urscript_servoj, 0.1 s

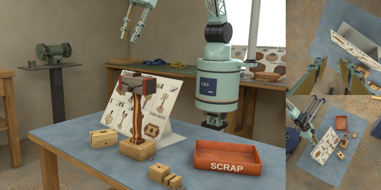R joints 3 20 113 -16 26 -9, 788 -76 439, 35 -14 -93, -28 93 -24, 40. Torso joints 165. Base. Camera 1706 853 463, -72 -66 -23, -68 74 0
servoj([0.0464, 0.3573, 1.9797, -0.2769, 0.4496, -0.1536])
rq_move(197)
set_torso([0.165])
set_base([0.000, 0.000, 0.0000])

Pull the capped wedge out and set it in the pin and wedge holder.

servoj([-0.0199, 0.3747, 1.9770, -0.5102, 0.4503, -0.1694])
rq_move(201)
